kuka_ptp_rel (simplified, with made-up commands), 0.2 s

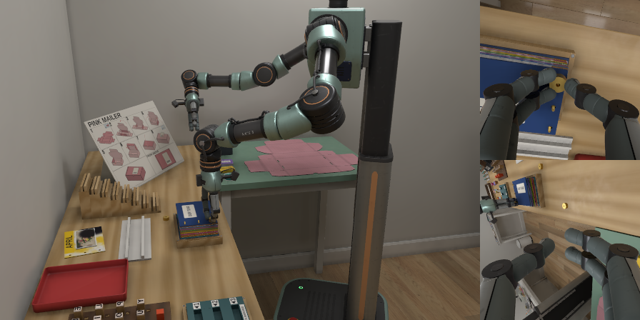R joints 51 -8 39 45 -103 79, 577 15 215, -31 71 -63, 25 -58 -78, 10, tips 0 -14 146, 12 13 146, -12 13 146. L joints -20 62 99 60 -74 -49, 347 504 85, 0 -1 -100, -54 84 0, 8, tips 0 14 145, 12 -12 146, -12 -12 146. Torso joints 824. Base. Camera -32 1619 668, 24 -91 -33, -97 -25 -1

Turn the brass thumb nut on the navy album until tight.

R: PTP_REL {A1 0.09, A2 0.01, A3 -0.18, A4 0.00, A5 0.06, A6 -0.05}
R: GRIP(10.0)
L: PTP_REL {A1 -0.04, A2 0.20, A3 -0.07, A4 0.24, A5 0.44, A6 -24.66}
L: GRIP(0.0)
